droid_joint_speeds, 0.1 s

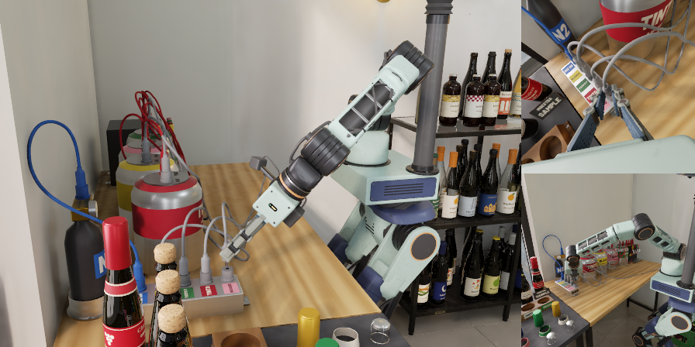R joints -82 60 -45 71 -2 55 89, 514 429 115, 55 -32 -77, -52 -85 -1, 16. Torso joints 324. Base. Camera 671 1325 551, -22 -93 -29, -97 23 0

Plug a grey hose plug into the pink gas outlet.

[0.04, 0.10, 0.03, -0.06, 0.02, -0.02, 0.03, 1.00, 0.000, 0.000, 0.000, 0.00]
